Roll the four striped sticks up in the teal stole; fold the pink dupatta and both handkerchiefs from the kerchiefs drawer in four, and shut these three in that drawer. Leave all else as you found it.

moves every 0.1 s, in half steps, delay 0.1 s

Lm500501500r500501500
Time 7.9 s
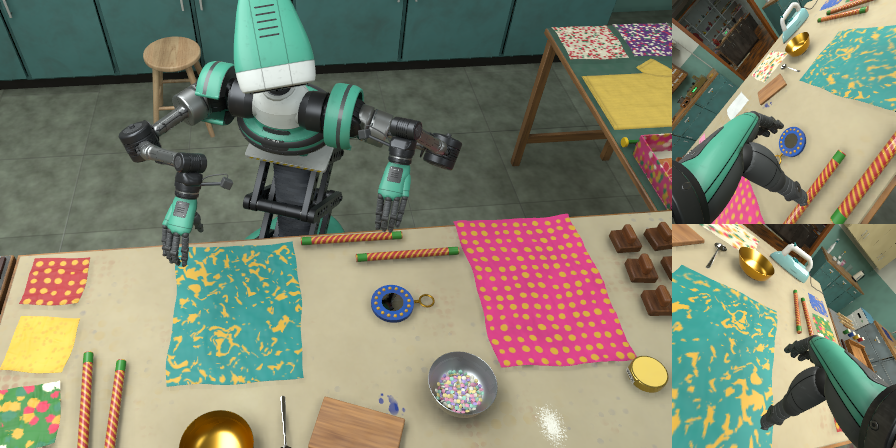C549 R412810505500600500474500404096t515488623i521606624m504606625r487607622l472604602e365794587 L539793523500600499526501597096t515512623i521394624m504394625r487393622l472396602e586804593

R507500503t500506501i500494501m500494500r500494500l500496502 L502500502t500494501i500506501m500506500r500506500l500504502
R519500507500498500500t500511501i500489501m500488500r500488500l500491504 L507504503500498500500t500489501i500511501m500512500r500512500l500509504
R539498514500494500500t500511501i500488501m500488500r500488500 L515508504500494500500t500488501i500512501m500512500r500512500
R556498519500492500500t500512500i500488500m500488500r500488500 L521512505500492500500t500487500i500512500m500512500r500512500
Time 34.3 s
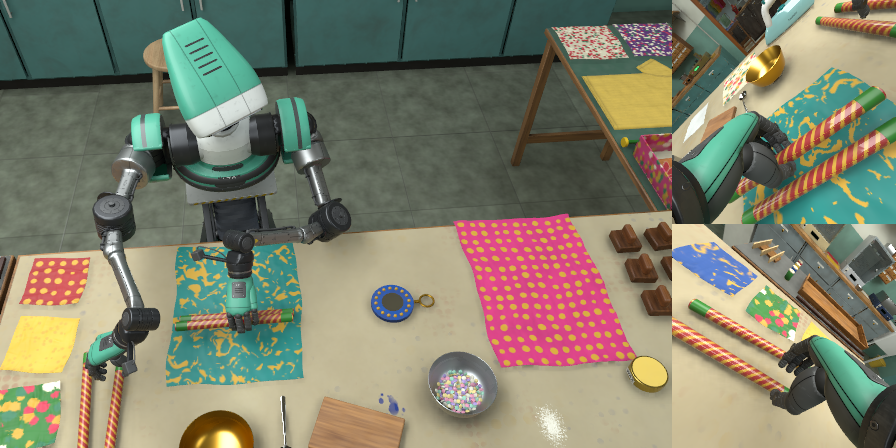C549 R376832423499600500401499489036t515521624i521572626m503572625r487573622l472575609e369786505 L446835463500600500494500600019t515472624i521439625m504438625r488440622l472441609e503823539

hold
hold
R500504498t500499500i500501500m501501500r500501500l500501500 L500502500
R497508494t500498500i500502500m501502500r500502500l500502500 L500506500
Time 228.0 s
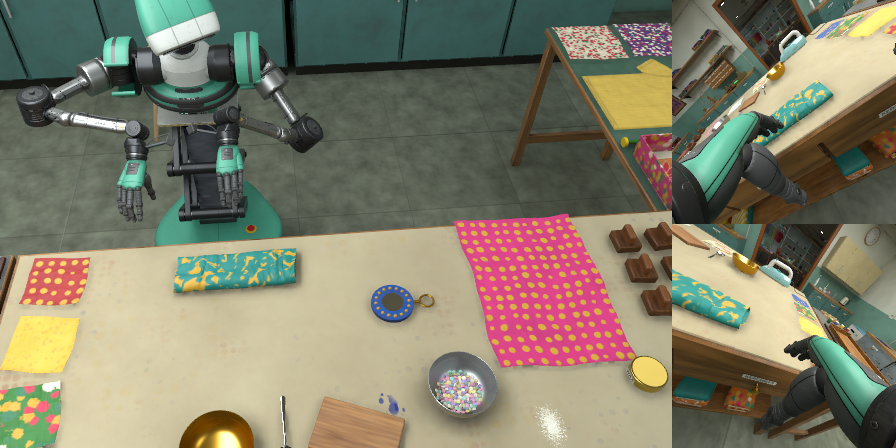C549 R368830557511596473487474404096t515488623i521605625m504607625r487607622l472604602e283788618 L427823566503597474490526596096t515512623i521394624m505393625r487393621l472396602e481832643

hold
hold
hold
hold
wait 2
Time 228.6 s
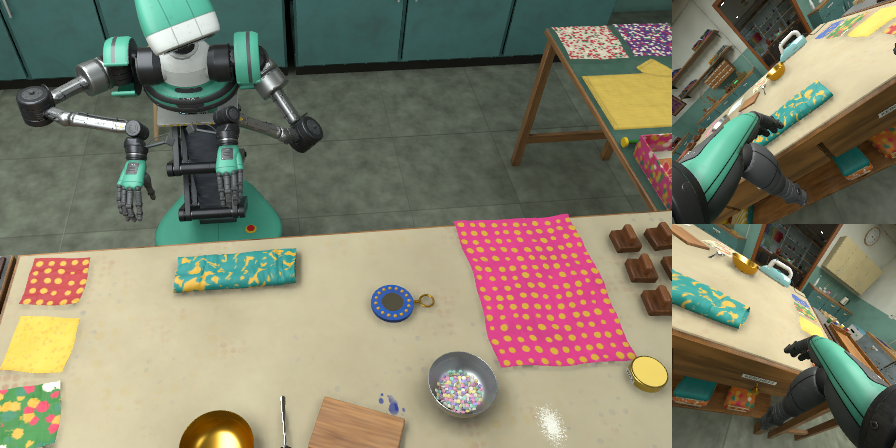C549 R368830557511596473487474404096t515488623i521605625m504607625r487607622l472604602e283788618 L427823566503597474490526596096t515512623i521394624m505393625r487393621l472396602e481832643

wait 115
R498504502500504498500t500505501i500499500m500498500r500498500l500499501
R497508505501510494500t500511501i500493501m500493500r500493500l500495503
R495516509500516488500t500515501i500489500m500488500r500488500l500491505
R496522511499522484500t500513500i500493499m500488500r500488500
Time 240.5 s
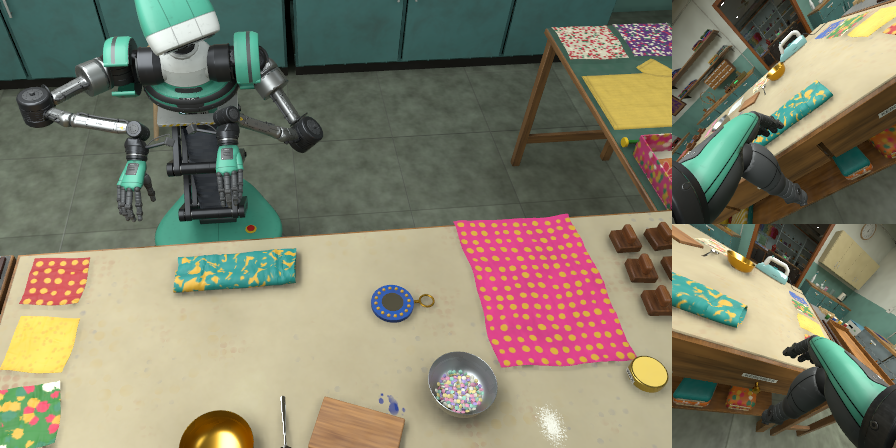C549 R367832558513595473482475405089t515496624i521597627m505602625r487602622l472601604e283788618 L427823566503597474490526596096t515512623i521394624m505393625r487393621l472396602e481832643

R494528511499524484500t500512500i500495498m499488500r500488500
R495528509499526484500t500506500i500493499m499488500r500488500l501494503
R493528509499528482500t500503500i500499500m500499500r500494500l501492503
R493530509497526482500t500511499i500495500m500499500r500496500l501491502
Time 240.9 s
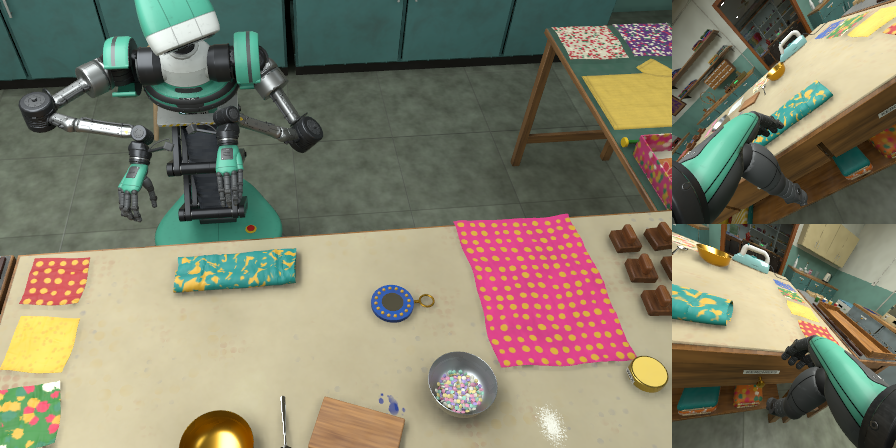C549 R366837560519593469461478410063t515509624i521588625m504586625r487586622l472593608e283792617 L427823566503597474490526596096t515512623i521394624m505393625r487393621l472396602e481832643

R495530509497526484500t500502500i500497500m500497500l500499500e509516494
R495532507497526484500t499500500i500495500r500497500l500499499
R497532507497528484500t500498500i500499500m500499500l499501499
R495534505497528484500t501510499i500495500m500499500l499500499
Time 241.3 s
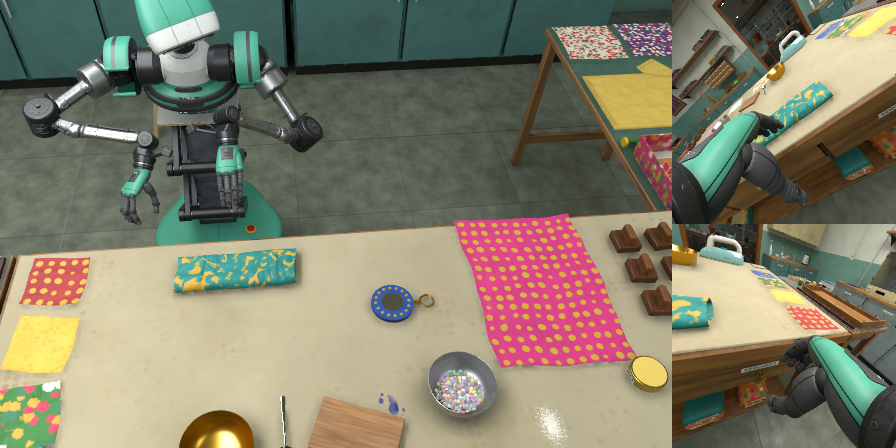C549 R365844561524590463442483421057t515512624i521584625m504584625r487583622l474584611e285797616 L427823566503597474490526596096t515512623i521394624m505393625r487393621l472396602e481831643

R496532503496528485500t500499500i500498500m500498500l499506498
R496534503496528485500l499502499
R496534503494528485500l499503499
R496532503494526485500l499502499e517522493
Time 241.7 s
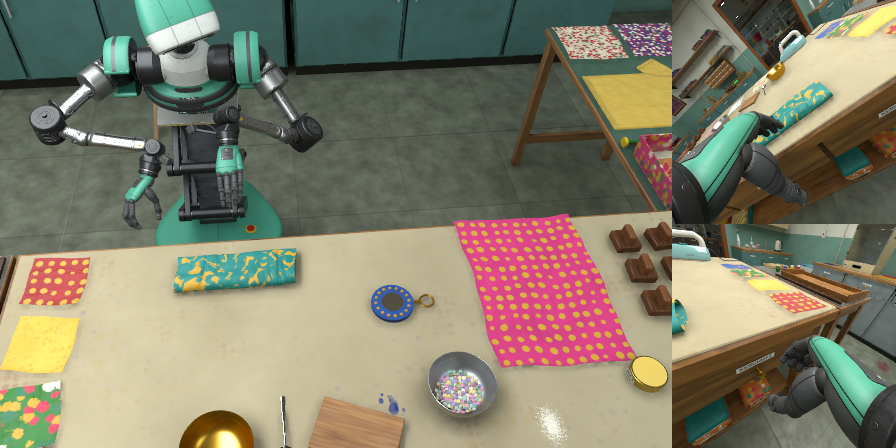C549 R364851562526585454424489435054t515513624i521582625m504582625r487582622l473582611e288803615 L427823566503597474490526596096t515512623i521394624m505393625r487393621l472396602e481832643

R498530500492526485500
R498530500490526485500
R498532500488526486500
R498534500488526486500
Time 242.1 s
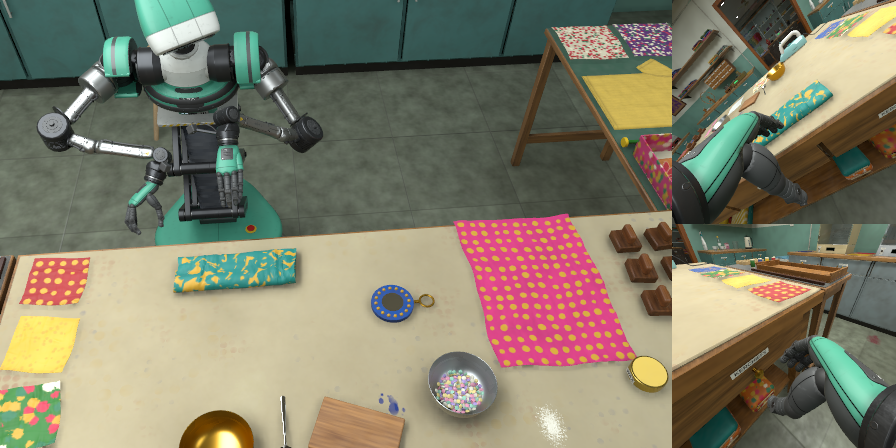C549 R364858561525579444412494452056t515512624i521582625m504582625r487582622l473582611e292809614 L427823566503597474490526596096t515512623i521394624m505393625r487393621l472396602e481832643

R500536498488526488500
R501538496486526490500e529552505
R503542493486528490500e533568515
R502548489489528492500e536580525
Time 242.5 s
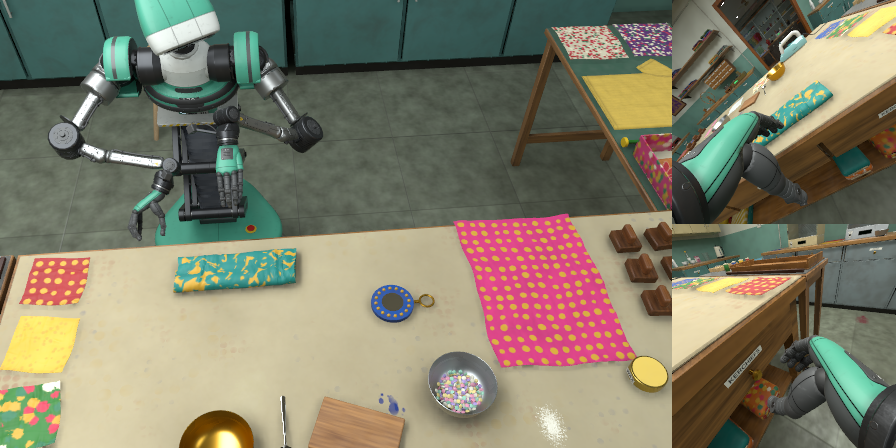C549 R364866560519570432404498471056t515512624i521582625m504582625r487582622l473582611e298818614 L427823566503597474490526596096t515512623i521394624m505393625r487393621l472396602e481832643

R504548473489522496500e540570522
R506544461491518497500e543550513
R508530460496512499500e536534510
R505518471498506500500e524526510
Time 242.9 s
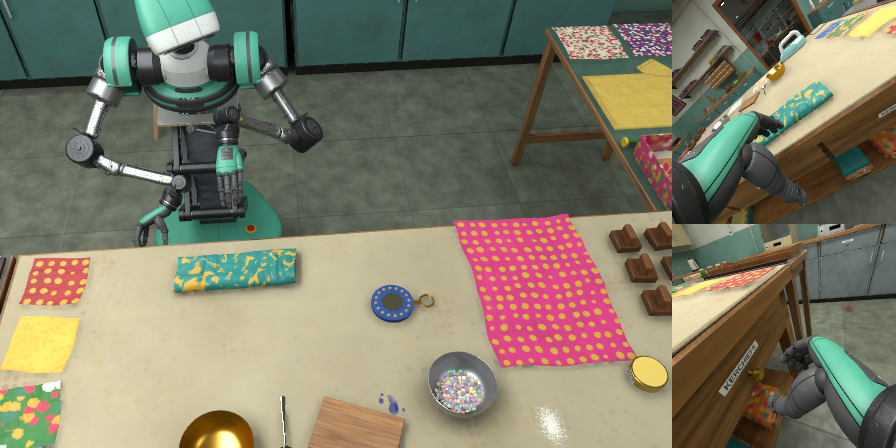C549 R364876553510565425401500487056t515512624i521582625m504582625r487582622l473582611e306832618 L427823566503597474490526596096t515512623i521394624m505393625r487393621l472396602e481832643

R502508488498502500500e511514508
hold
hold
R500500500
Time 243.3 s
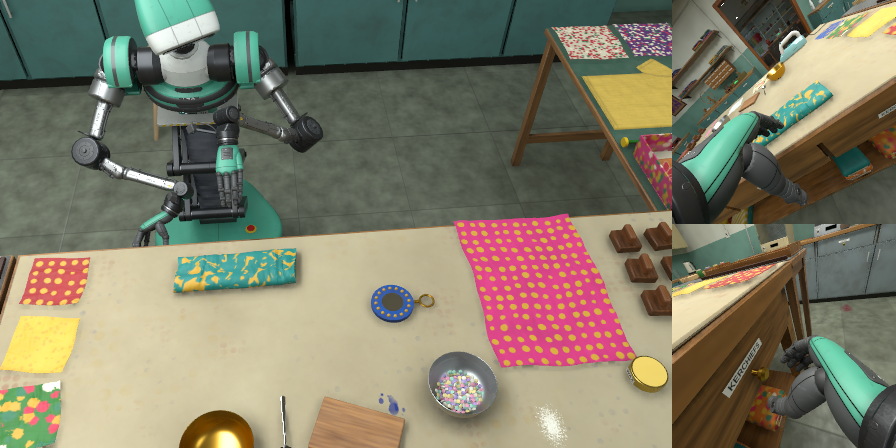C549 R364878551508564424401500489056t515512624i521582625m504582625r487582622l473582611e310836620 L427823566503597474490526596096t515512623i521394624m505393625r487393621l472396602e481832643

hold
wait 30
R499498496
R498500488e503508504
R499500480e505512505
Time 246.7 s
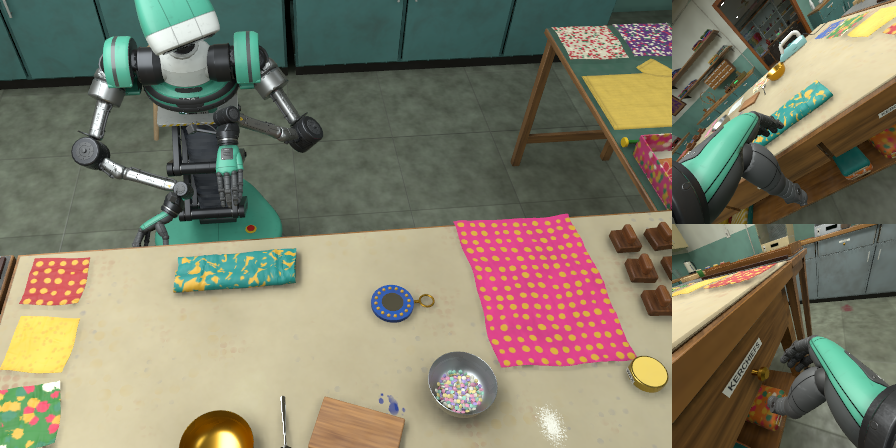C549 R364878550508564424401500489056t515512624i521582625m504582625r487582622l473582611e310835619 L427823566503597474490526596096t515512623i521394624m505393625r487393621l472396602e481832643

R498502476e507510505
R498500474e511510506
R500500472e513512508
R502500471e515510506
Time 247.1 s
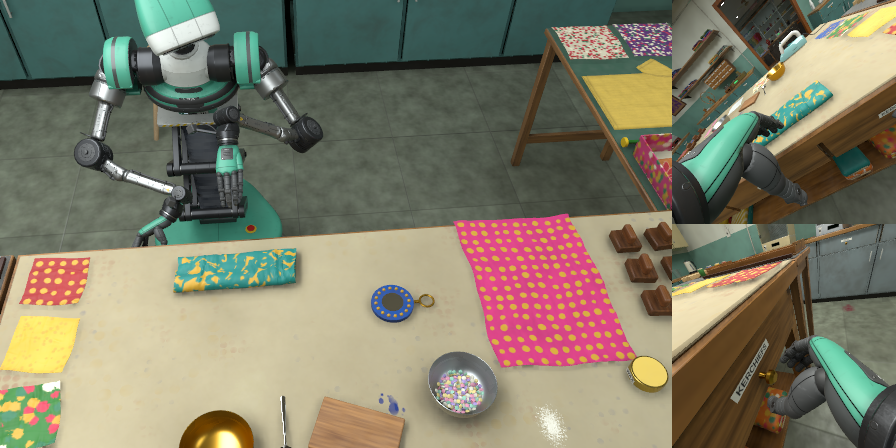C549 R364878545508565424401500489056t515512624i521582625m504582625r487582622l473582611e311838621 L427823566503597474490526596096t515512623i521394624m505393625r487393621l472396602e481832643

R504502475e514508502
R503500479e512508502
R502500486e509508505
hold
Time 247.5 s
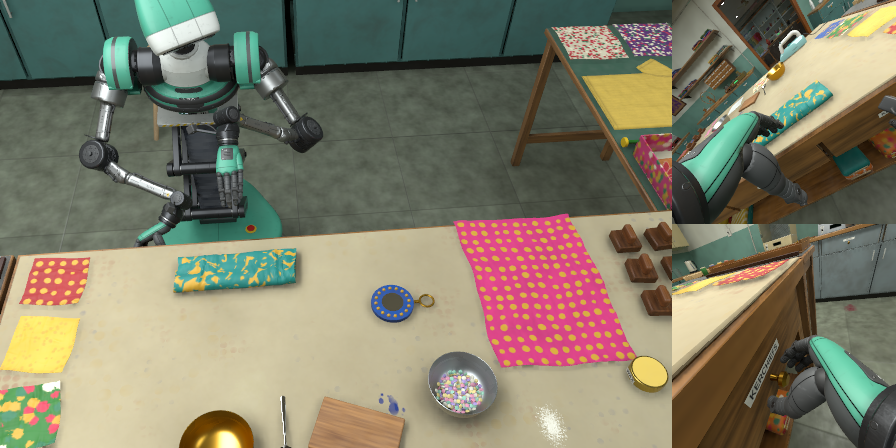C549 R364878540508565424401500489056t515512624i521582625m504582625r487582622l473582611e315840621 L427823566503597474490526596096t515512623i521394624m505393625r487393621l472396602e481832643

hold
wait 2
Ri501500500
Rt500502500i501498500m500498500r500498500l499507498
Rt500505500i500495500m500495500r500495500l499504498
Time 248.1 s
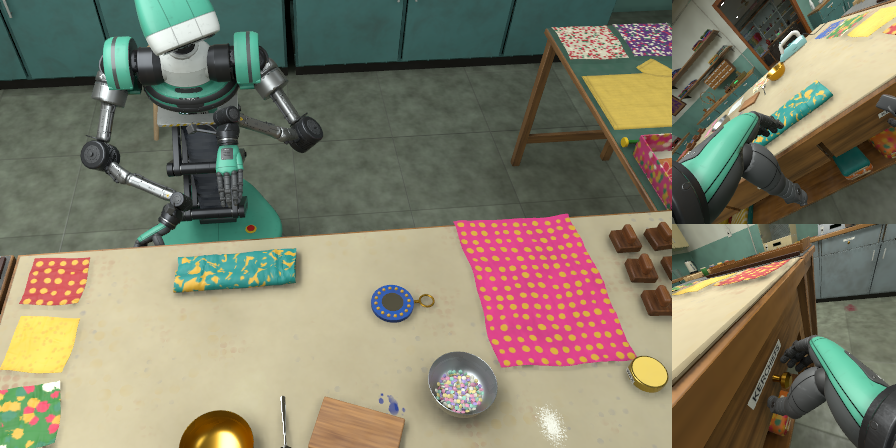C549 R364878539508564424401500489056t515512624i521582625m504582625r487582622l473582611e315840622 L427823566503597474490526596096t515512623i521394624m505393625r487393621l472396602e481832643

Rt500505500i500495500m500495500r500495500l499504498
Rt500505500i500495500m500495500r500495500l499503498
Rt500504500i500495500m500495500r500495500l499503498
Rt500504500m500495500r500495500l499503498
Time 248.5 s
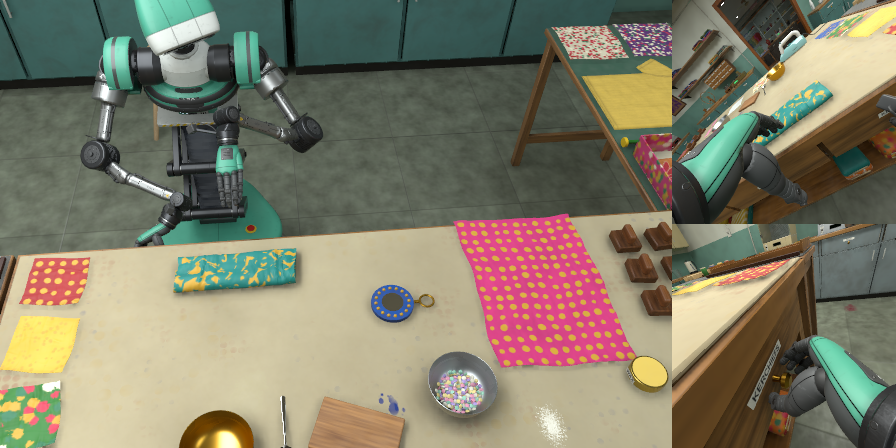C549 R364878539508564424401500489045t515517624i521578625m504576625r487576622l473583611e315840622 L427823566503597474490526596096t515512623i521394624m505393625r487393621l472396602e481832643

Rt500503500i501495500m500495500r500494500l499508498
Rt500503500i501495500m500495500r500495500
Rt500503500m500495500r500494500
Rt500504500i500495500m500495500r500494500
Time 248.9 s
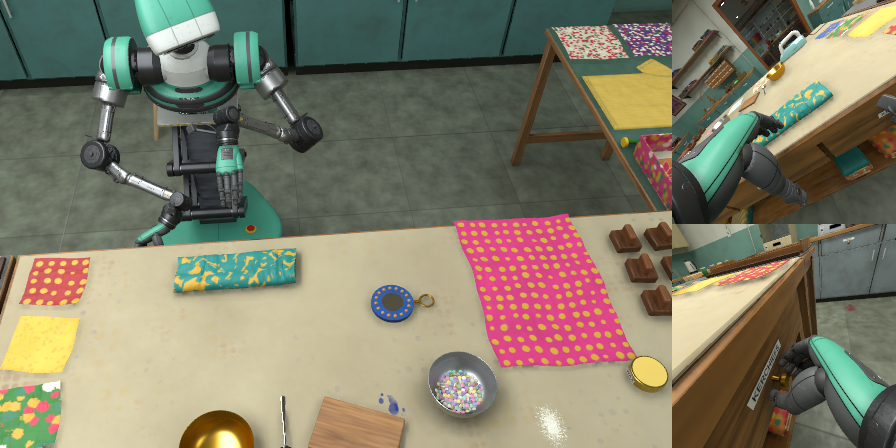C549 R364878539508564424401500489035t515521624i521573625m504569625r487569622l472589609e315840622 L427823566503597474490526596096t515512623i521394624m505393625r487393621l472396602e481832643

Ri500495500m500495500r500494500
Rt500504500i500495500m500495500r500494500
Ri500494500m500495500r500494500
Rt500503500i500494500m500495500r500494500
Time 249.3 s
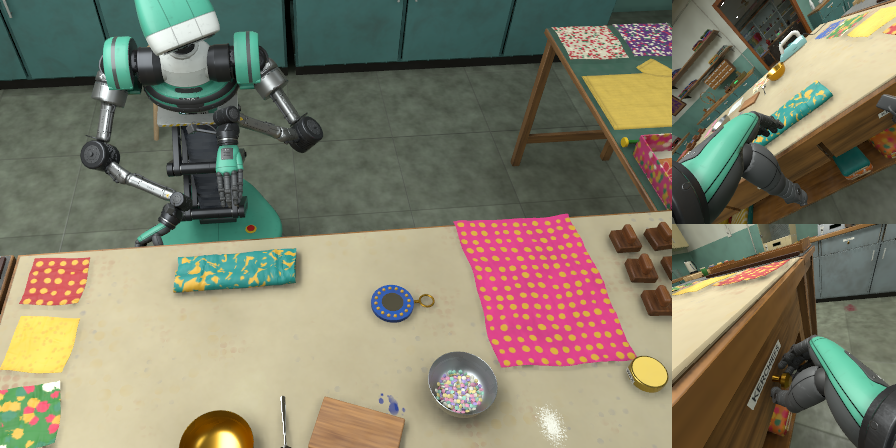C549 R364878539508564424401500489026t515525624i521569626m504563625r487562622l472590609e315840622 L427823566503597474490526596096t515512623i521394624m505393625r487393621l472396602e481832643

Rt500503500i500493500m500495500r500494500
Rt500504500i501493499m500499499r500494500
Rt500504500i501492499m500500499r500494500
Rt500504500i501493499
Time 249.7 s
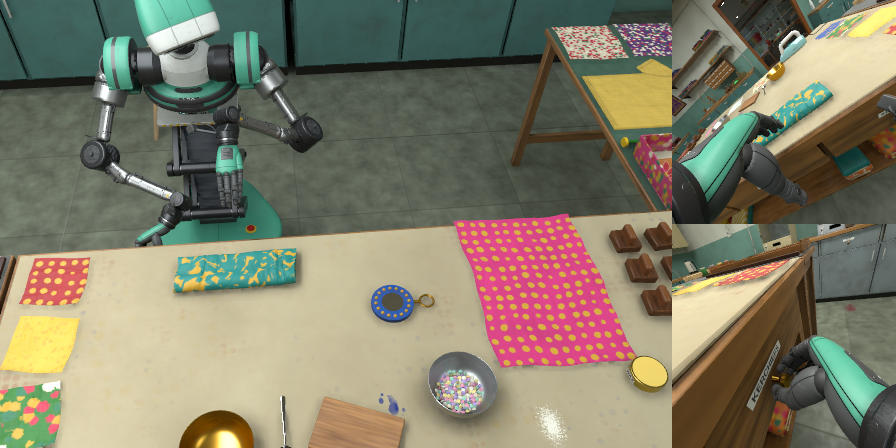C549 R364878539508564424401500489017t515529624i521562626m504560625r487554622l472590609e315840622 L427823566503597474490526596096t515512623i521394624m505393625r487393621l472396602e481832643

Rt500504500
Rt500504500i500495500
Rt500504500i500495500
Rt499499500i500494500
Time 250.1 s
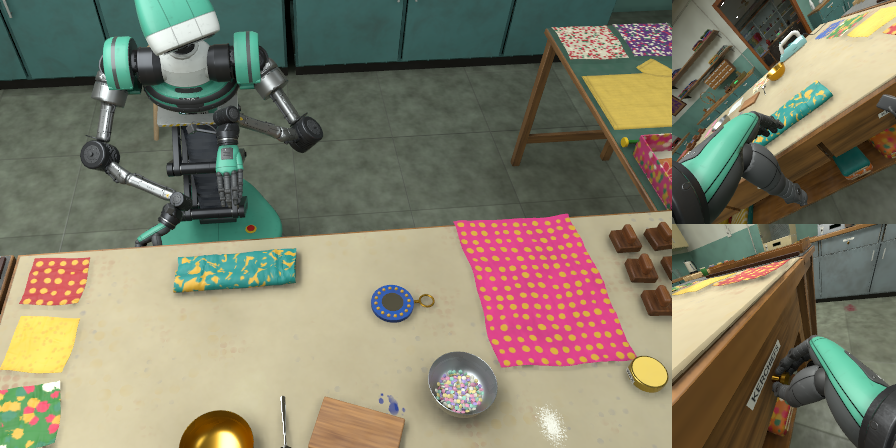C549 R364878539508564424401500489012t516533625i521557626m504561625r487551622l472590609e315840622 L427823566503597474490526596096t515512623i521394624m505393625r487393621l472396602e481832643

Rt499501500r500502500
Rt501513496i500493497m500497499
Rt503527489i499488494m500493497l501499500
Rt504536482i498481491m501490496l501498501
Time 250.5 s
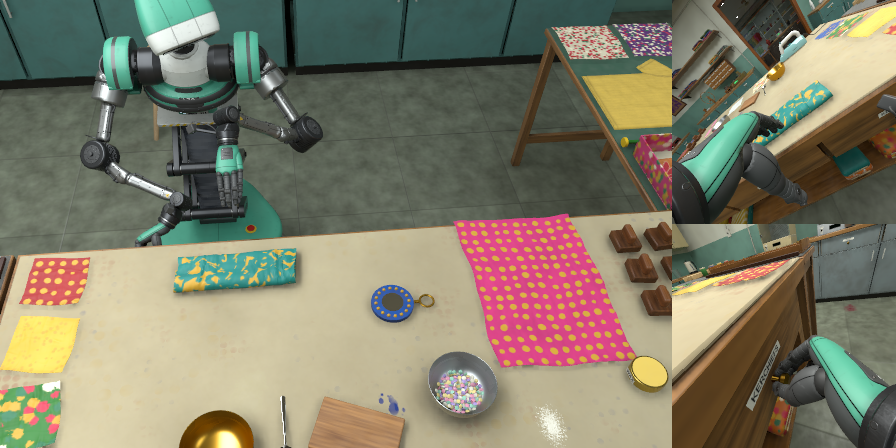C549 R364878539508564424401500489009t516534624i521555626m504561625r488552622l472591609e315840622 L427823566503597474490526596096t515512623i521394624m505393625r487393621l472396602e481832643

Ri498481491
Rt502533483l500498501
Ri494487494m500490495
Rt502534483i494490495l500499500
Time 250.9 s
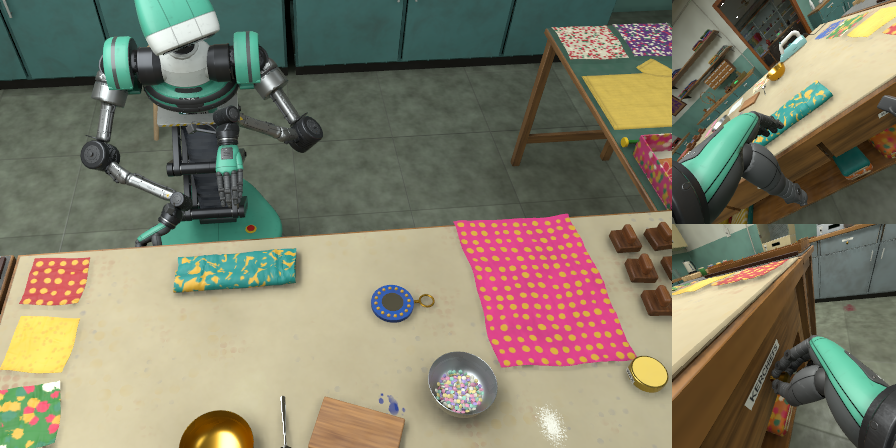C549 R364879539508564424401500490004t517536624i526549623m504559625r488553622l472588610e315841622 L427823566503597474490526596096t515512623i521394624m505393625r487393621l472396602e481832643

hold
Rt499527486i497487494m501488494l501501500
Rt500527486i497484493m501489495r500498500l500503499
hold
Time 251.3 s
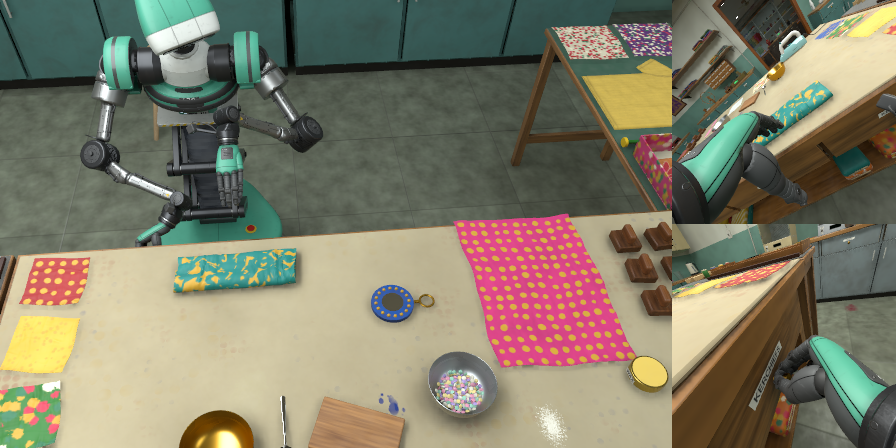C549 R364877539508563423401500489000t518543622i519552624m504560626r488553622l472586610e315840622 L427823567503597474490526596096t515512623i521394624m505393625r487393621l472396602e481832643

Ri500483492
Rt500527485l501499500
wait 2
R501506504l500499500
R499506508t500528485i498483492m500487495r500499500e500512510
R497506519m500487494e497518517
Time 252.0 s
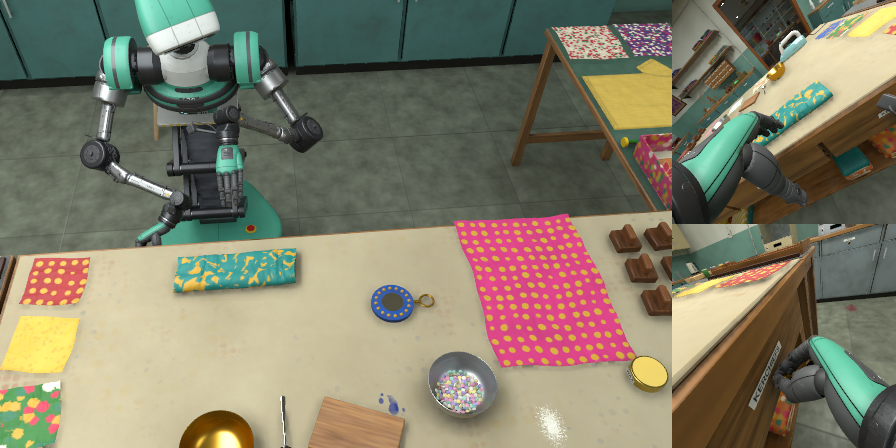C549 R364877539508564423401500489000t520543622i521551625m504561626r488551622l473586610e315840622 L427823566503597474490526596096t515512623i521394624m505393625r487393621l472396602e481832643

R497506531i498482491e491520522
R494506541i498481491r500499500l500499500e488524528
R493508548e489528534
R494508552m501486494e488530538
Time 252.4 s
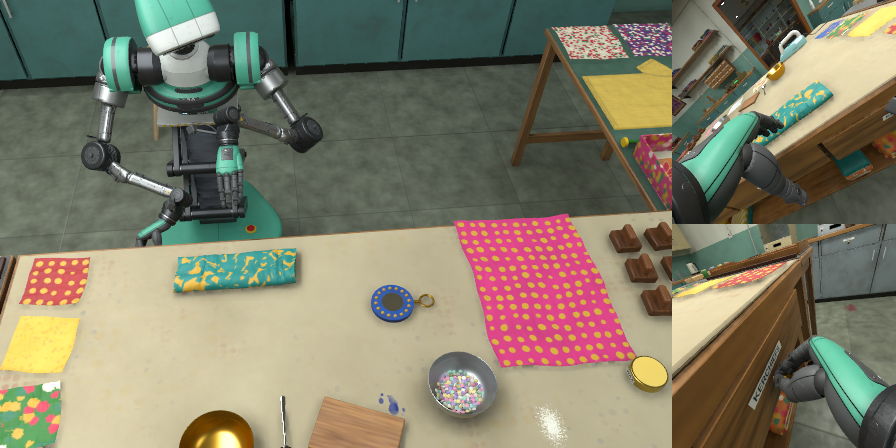C549 R364877543509564423401500488000t520544622i521552625m504561627r488550622l473585610e314844626 L427823566503597474490526596096t515512623i521394624m505393625r487393621l472396602e481832643

R492508552e490530540
R492508552e490530542
R494508552t500528484m500486493e492528542
R494508554e493528544
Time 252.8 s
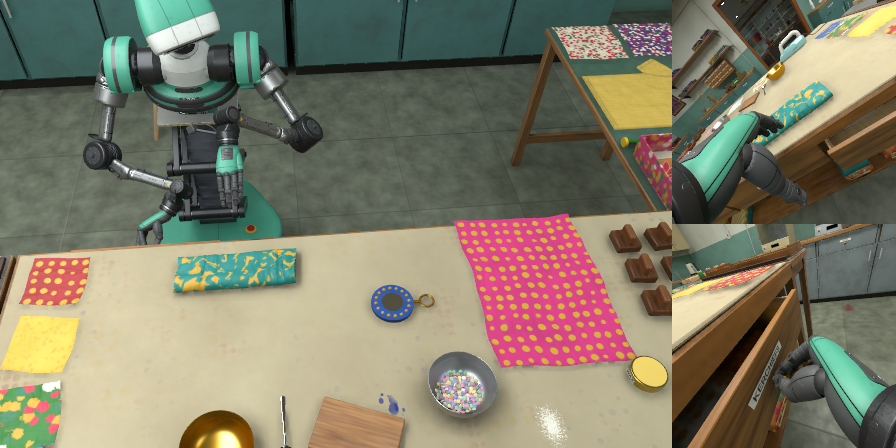C549 R363877552509563423401500488000t520544622i521552626m505561627r488549622l473585610e312850633 L427823566503597474490526596096t515512623i521394624m505393625r487393621l472396602e481832643

R492508554e495528547
R492508554e496526549
R494508554e498524549
R494508552e498524549
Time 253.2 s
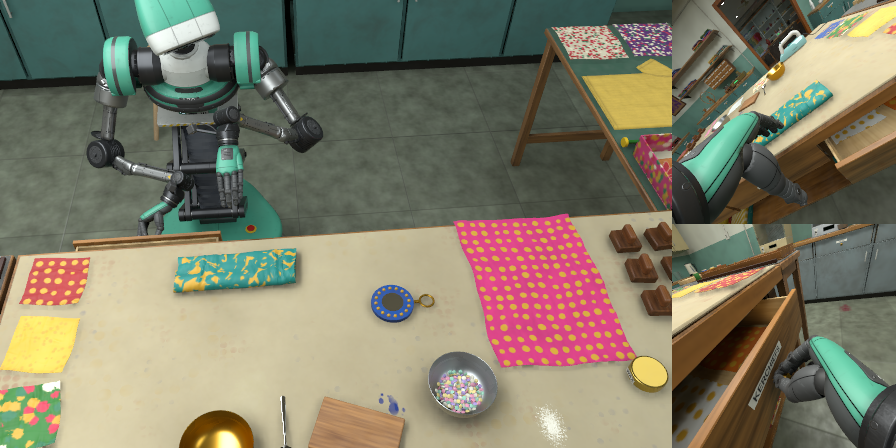C549 R362877562509563423401500488000t520544622i521552626m504561627r488549622l473585610e311855642 L427823566503597474490526596096t515512623i521394624m505393625r487393621l472396602e481832643

R494508552e498522551
R494508554e498520553
R492508554504500499500e499518557
R492508554e501518557
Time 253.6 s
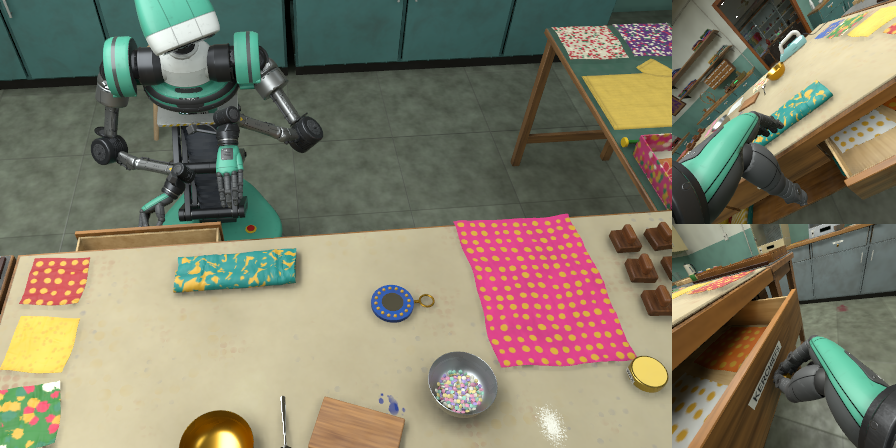C549 R361877571509563423401499489000t520544622i521552626m504561627r488549622l473585610e310859652 L427823566503597474490526596096t515512623i521394624m505393625r487393621l472396602e481832643

R494508552e503516556
R494508552e503512558
R494508554e504510560
R494508554e505508560
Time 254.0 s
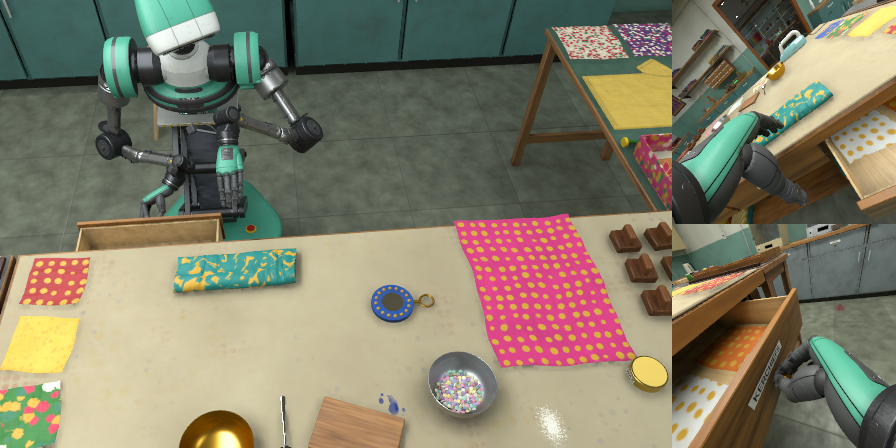C549 R360877581509564423401500488000t520544622i521552626m504561627r488549622l473585610e311863664 L427823566503597474490526596096t515512623i521394624m505393625r487393621l472396602e481832643

R494508550e505506558
R495508543e504502550
R496508537502502500500e503500542
R496508529e505500534
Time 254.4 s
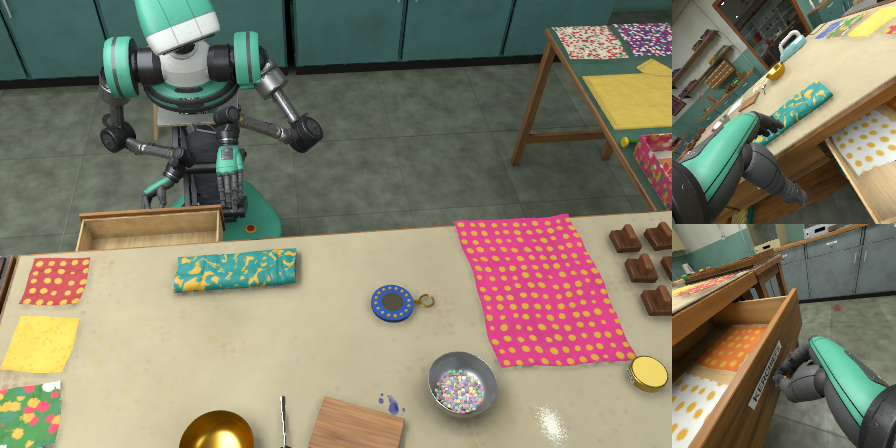C549 R359877590509564423401500488000t520544622i521552626m504561627r488549622l473585610e311864675 L427823566503597474490526596096t515512623i521394624m505393625r487393621l472396602e481832643

R498508523e506500527
Re505500517
hold
hold
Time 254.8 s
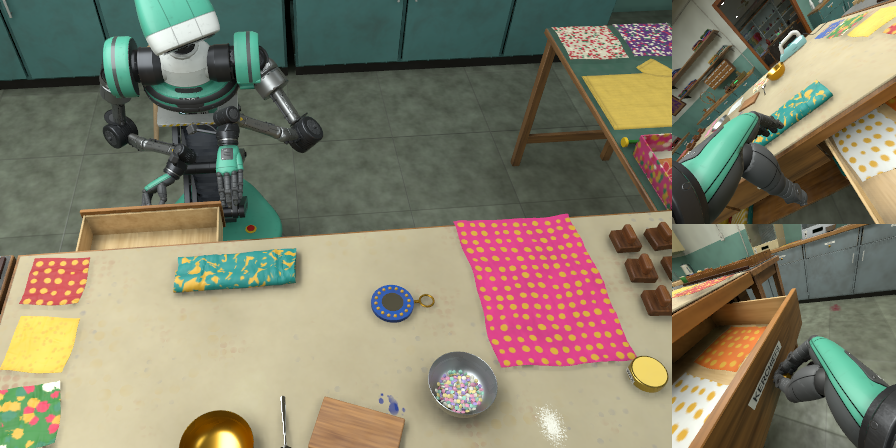C549 R358877593509563423401500488000t520544622i521552626m504561627r488549622l473585610e312864680 L427823566503597474490526596096t515512623i521394624m505393625r487393621l472396602e481832643

hold
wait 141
R498508512e504500514
R497508519e506500525
R496508527e505498532
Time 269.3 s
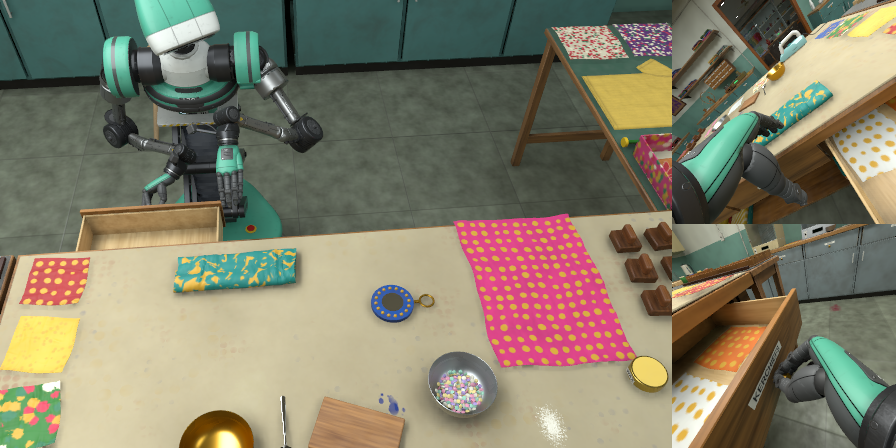C549 R358877593509563423401500488000t520544622i521552626m504561627r488549622l473585610e312864681 L427823566503597474490526596096t515512623i521394624m505393625r487393621l472396602e481832643

R497508533e502496536
R496508537e505494546
R496508539e508492553
R496508539e511488557
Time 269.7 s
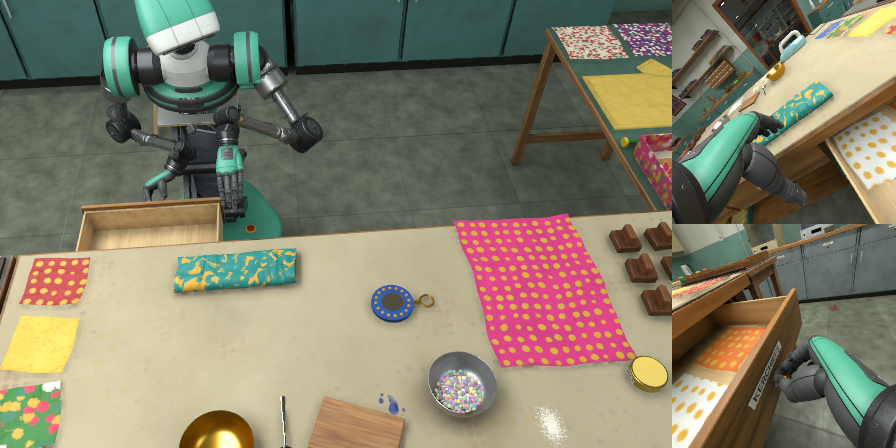C549 R358877598509563423401500488000t520544622i521552626m504561627r488549622l473585610e313863688 L427823566503597474490526596096t515512623i521394624m505393625r487393621l472396602e481832643

R496508539e511486555
R496508539e501488542
R496508537
R496508529
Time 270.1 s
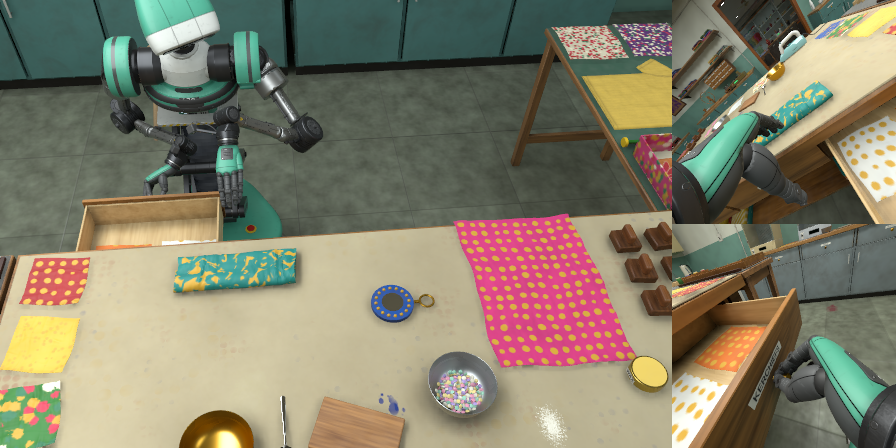C549 R357877605509563423401500488000t520544622i521552626m504561627r488549622l473585610e315861698 L427823566503597474490526596096t515512623i521394624m505393625r487393621l472396602e481832643

R498508523
hold
hold
hold
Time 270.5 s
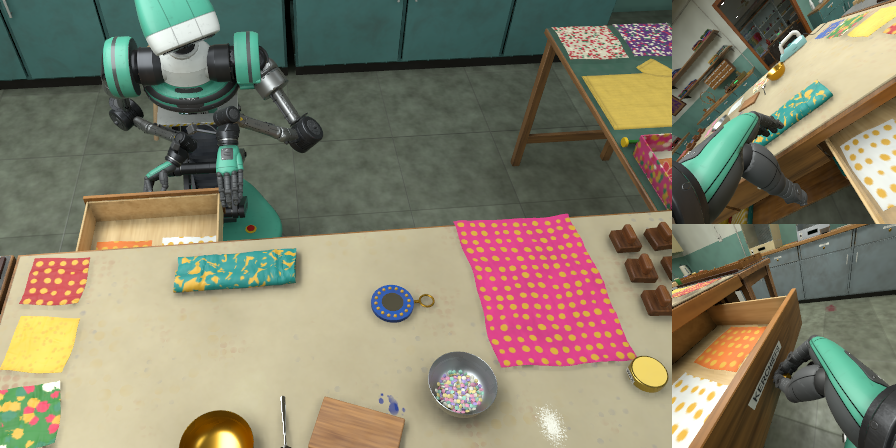C549 R357877608509563423401500488000t520544622i521552626m504561627r488549622l473585610e314860700 L427823566503597474490526596096t515512623i521394624m505393625r487393621l472396602e481832643

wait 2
R498508514
R497508521
R498508525
R498508525
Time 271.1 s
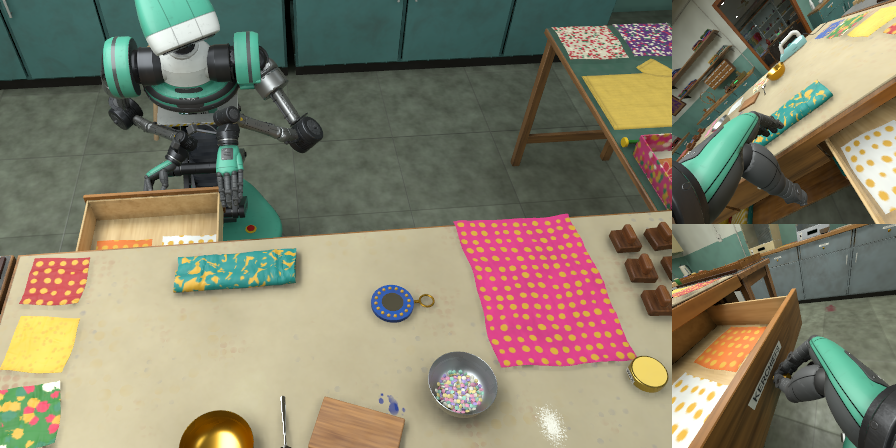C549 R356877610509563423401500488000t520544622i521552626m504561627r488549622l473585610e313859701 L427823566503597474490526596096t515512623i521394624m505393625r487393621l472396602e481832643

hold
hold
R499508508
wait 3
R498508514
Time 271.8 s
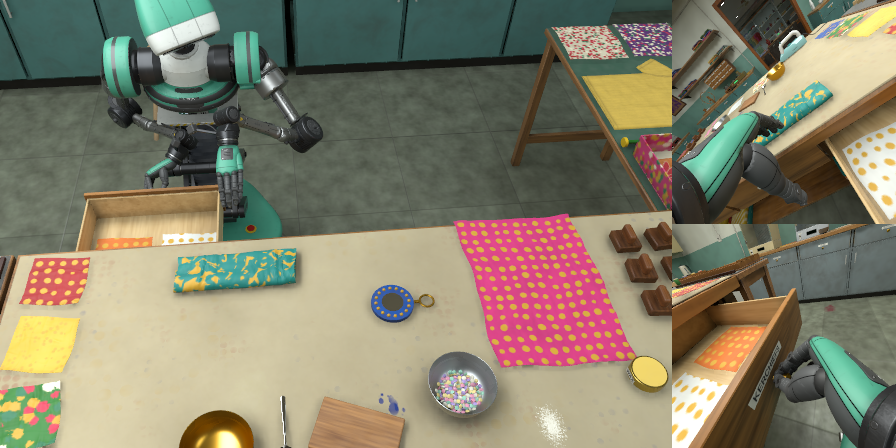C549 R356877611509563423401500488000t520544622i521552626m504561627r488549622l473585610e312859703 L427823566503597474490526596096t515512623i521394624m505393625r487393621l472396602e481832643

R498508523
R498508525
R498508525
hold
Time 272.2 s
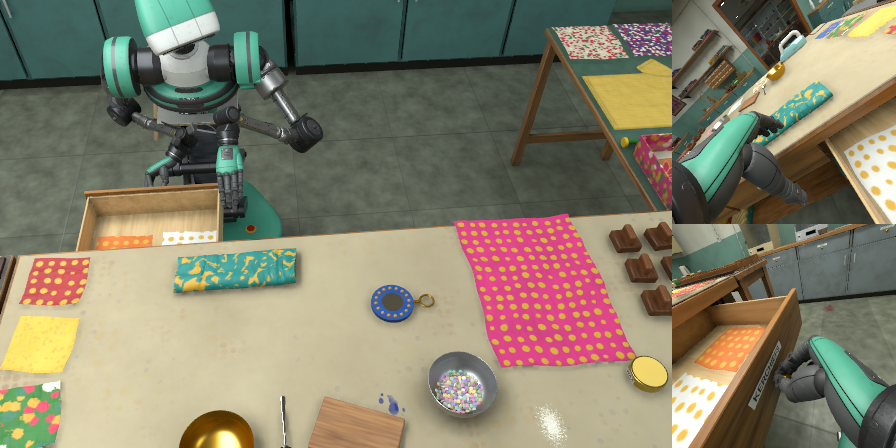C549 R356877614509563423401500488000t520544622i521552626m504561627r488549622l473585610e311858704 L427823566503597474490526596096t515512623i521394624m505393625r487393621l472396602e481832643

hold
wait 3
R499508516
R498508523
R496508529
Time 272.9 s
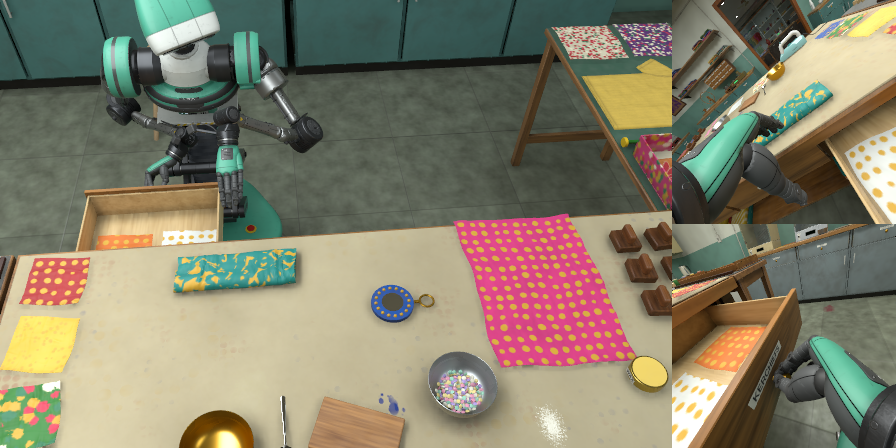C549 R356877615509563423401500488000t520544622i521552626m504561627r488549622l473585610e310857705 L427823566503597474490526596096t515512623i521394624m505393625r487393621l472396602e481832643

R497506533e500488524
R497506531e502488524
Rt498527485
Ri498478490
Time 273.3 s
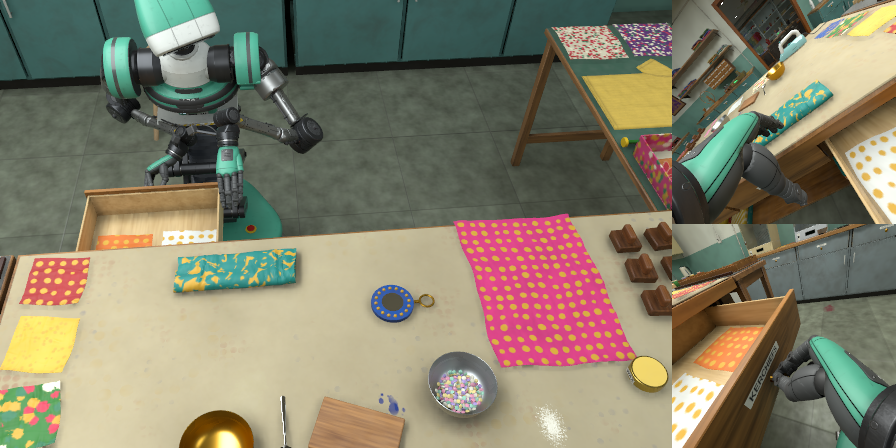C549 R356877616509563423401500488000t523545622i521554626m504563628r488549622l473585610e310856707 L427823566503597474490526596096t515512623i521394624m505393625r487393621l472396602e481832643

hold
Rr500499500
Rm501484492
R503508518
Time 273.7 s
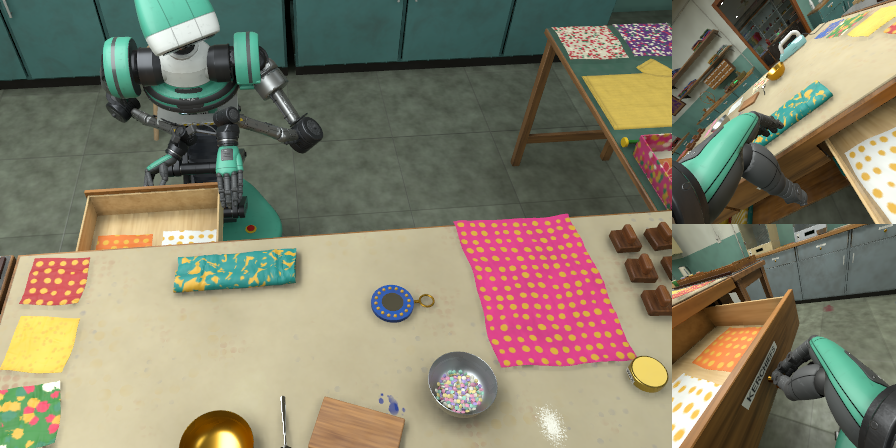C549 R355877617509563423401500489000t526547621i522555627m504560627r488549622l473585610e310856708 L427823566503597474490526596096t515512623i521394624m505393625r487393621l472396602e481832643

hold
hold
hold
hold
R506510497
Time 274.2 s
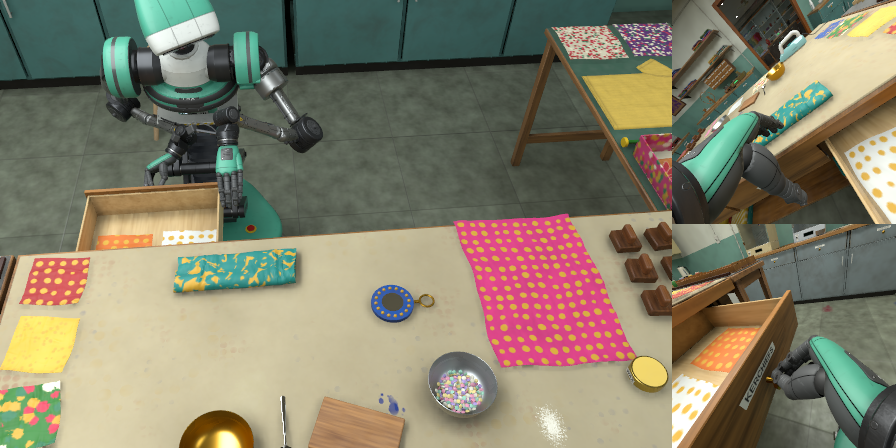C549 R355877618508563423401500489000t526548621i523555627m504558626r488548622l473585610e310856708 L427823566503597474490526596096t515512623i521394624m505393625r487393621l472396602e481832643

R508508485
R508508485
R508508487t495522488i497478490m501490497
Rt494517491i497480491m501492497
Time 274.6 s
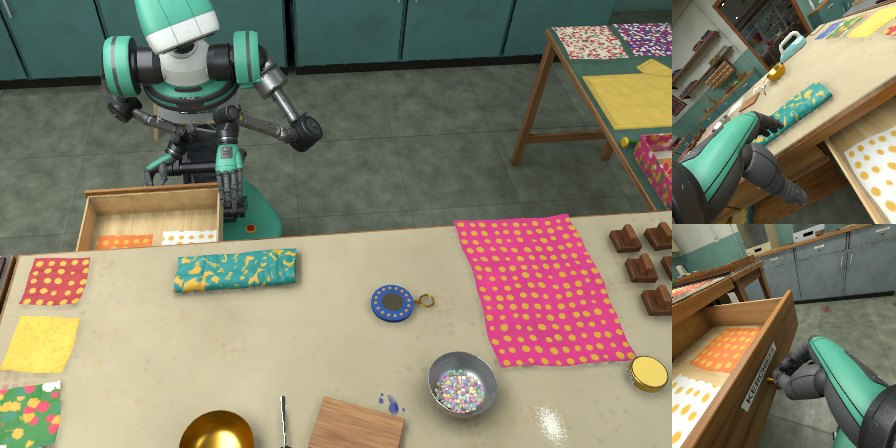C549 R355877617508564424401499489000t525548621i522555627m504557624r488548622l473585610e311856707 L427822567503596474490526596096t515512623i521394624m505393625r487393621l472396602e481832643

Rt493512494i498483493m500493498
Rt492507498i497486495m500495499l500501500
Rt491501499i496489496m500496499
Rt493499501i497491497m501497500r500501500
Rt491489502i499503500m500505501r499511501l500498500
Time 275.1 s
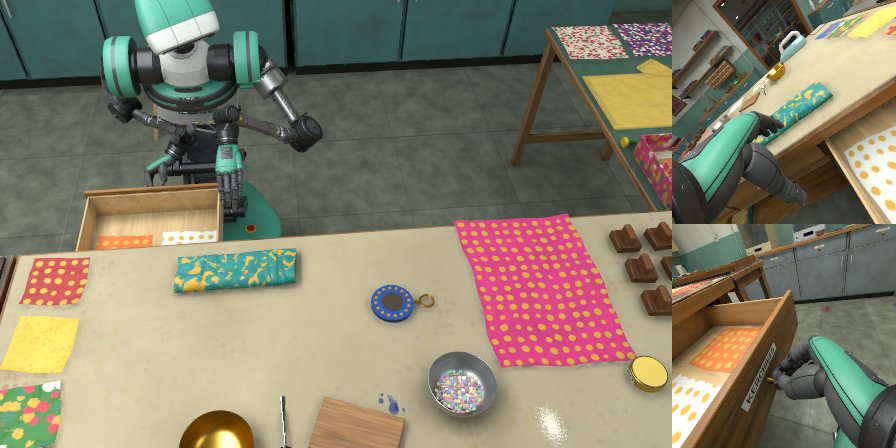C549 R355877616508564424401500490000t525547621i522556627m503558625r488548622l472586610e312857707 L427823567503597474490526596096t515512623i521394624m505393625r487393621l472396602e481832643

Rt490477503i500515500m500509500r499521501l500496500
Rt491473503i500519500m500512500r500522500l499498500
Rt490472502i499515499m501510499r500515500
Rt496486500i499509498m501511500r501509499l500497500
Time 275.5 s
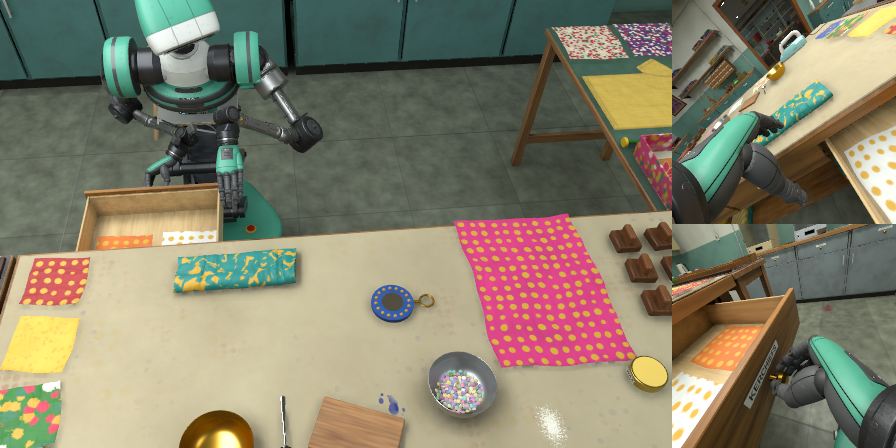C549 R356878615509564424401500489025t518528624i522568627m503567625r487567623l472582610e312857706 L427823566503597474490526596096t515512623i521394624m505393625r487393621l472396602e481832643

Rt499495500m501507500r500506499
Rt501500500m500503500
hold
Rr500501500
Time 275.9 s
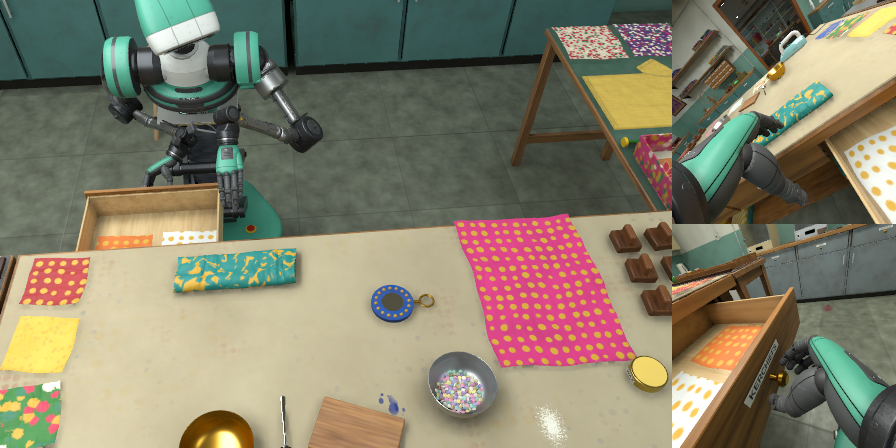C549 R356878615509564424401500489047t515515624i521577625m504578625r487577622l472580610e312857706 L427823566503597474490526596096t515512623i521394624m505393625r487393621l472396602e481832643

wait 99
L500498500
R500490500e502494498 L500488502e492498501
R500474500e502480500 L500472502498500500500e483488507
R500458500498500500500e502466502 L498456502e480474511
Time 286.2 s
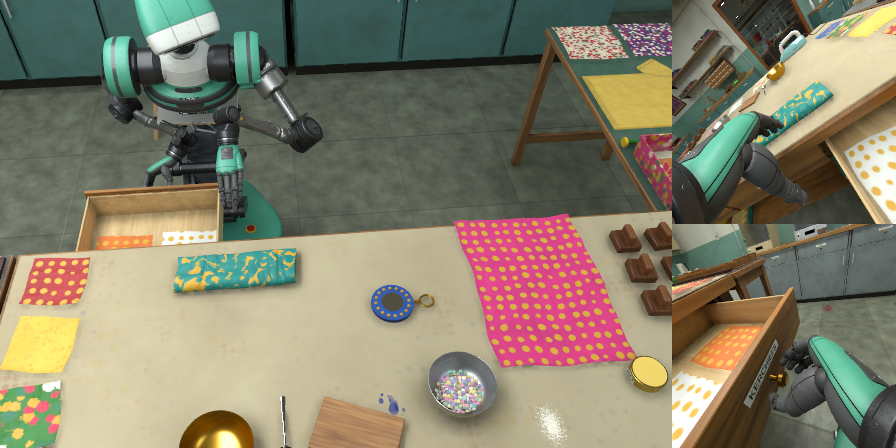C549 R356877615509564424401500489046t515516624i521577625m504577625r487578622l472580610e312856706 L427822566503597474490526596096t515512623i521394624m505393625r487393621l472396602e480832643

R500450502e503460504 L498446502e477466510
R500450502e505460503 L500448502e477464508
R500456500e502460502 L500456500e483464511
R500460498e502460502 L500460500e486462512
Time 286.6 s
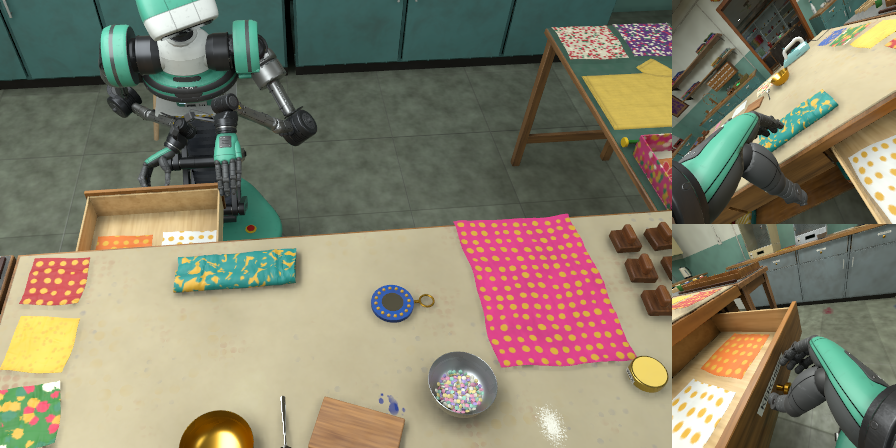C549 R356867615508564423401500489046t515516624i521577625m504577625r487578622l472580610e313849707 L427811567503596473490527596096t515512623i521394624m505393625r487393621l472396602e475825644

R500458500e502460502 L500458500e486462512
R500460502e500460502 L500462500e488464512
R500462502e502460502 L500464500e488464512
R500462500e502460502 L500464498e483466511
